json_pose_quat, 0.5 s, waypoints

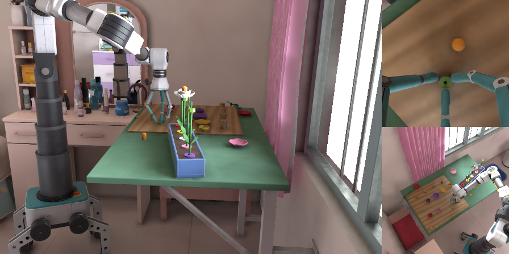R 478 -242 806, 0 0 -100, 100 4 0, 23, tips 0 -20 198, 14 9 198, -15 9 197. Base. Camera 22 -1792 1253, 35 89 -28, 93 -36 2
{"arm": {"position": [0.478, -0.242, 0.806], "rotation": [0.001, 0.692, 0.722, 0.000], "gripper": 0.023, "thumb": [0.000, -0.020, 0.198], "index": [0.014, 0.009, 0.198], "middle": [-0.015, 0.009, 0.197]}, "base": [0.000, 0.000, 0.000]}

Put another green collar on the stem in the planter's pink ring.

{"arm": {"position": [0.478, -0.243, 0.801], "rotation": [0.002, 0.692, 0.722, 0.001], "gripper": 0.022, "thumb": [0.000, -0.017, 0.200], "index": [0.015, 0.009, 0.200], "middle": [-0.016, 0.009, 0.199]}}
